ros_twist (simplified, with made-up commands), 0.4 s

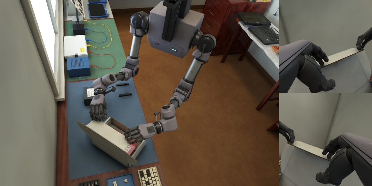R 633 -110 1003, 52 57 -64, 70 14 70, 48, tips 15 15 125, 23 79 126, 5 78 126, -14 83 120, -35 80 109. L 648 69 1003, 42 -64 -64, -67 25 -70, 48, tips 15 -15 124, 23 -79 125, 5 -79 125, -14 -84 119, -35 -79 109. Base. Camera 1163 325 1989, -61 -27 -75, -48 88 7

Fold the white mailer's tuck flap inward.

right_twist: {linear: {x: -0.017, y: -0.112, z: 0.111}, angular: {x: 0.16, y: 0.48, z: -0.01}}
right_gripper: {position: 0.050}
right_thumb: {thumb_x: 0.000, thumb_y: 0.000, thumb_z: 0.000}
right_index: {index_x: 0.000, index_y: 0.000, index_z: 0.000}
right_middle: {middle_x: 0.000, middle_y: 0.000, middle_z: 0.000}
right_ring: {ring_x: 0.000, ring_y: -0.010, ring_z: 0.005}
right_little: {little_x: 0.000, little_y: 0.000, little_z: 0.000}
left_twist: {linear: {x: -0.001, y: 0.115, z: 0.111}, angular: {x: -0.07, y: 0.49, z: -0.01}}
left_gripper: {position: 0.050}
left_thumb: {thumb_x: 0.000, thumb_y: 0.000, thumb_z: 0.000}
left_index: {index_x: 0.000, index_y: 0.000, index_z: 0.000}
left_middle: {middle_x: 0.000, middle_y: 0.000, middle_z: 0.000}
left_ring: {ring_x: 0.000, ring_y: 0.010, ring_z: 0.006}
left_little: {little_x: 0.000, little_y: 0.000, little_z: 0.000}
cmd_vel: {linear: {x: 0.000, y: 0.000}, angular: {z: 0.000}}
